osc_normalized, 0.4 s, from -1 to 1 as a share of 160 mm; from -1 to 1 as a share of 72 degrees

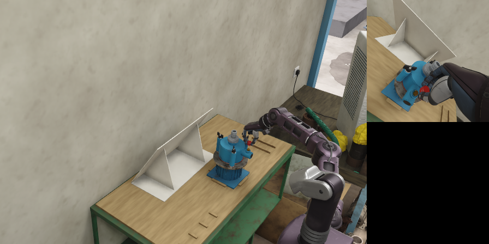R 515 -544 237, 3 -1 -100, 100 1 3, 12, tips 13 24 104, 20 48 106, 5 49 105, -8 36 47, -19 35 43. Base. Camera -85 769 1238, 49 -68 -54, -79 -61 5

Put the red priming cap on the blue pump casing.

[-0.001, 0.024, -0.100, -0.013, 0.007, -0.001, 1.00, 0.000, 0.000, 0.000, 0.000, 0.000, 0.000, 0.000, 0.000, 0.000, 0.000, 0.000, 0.000, 0.000, 0.000, 0.000, 0.000, 0.000, 0.000]
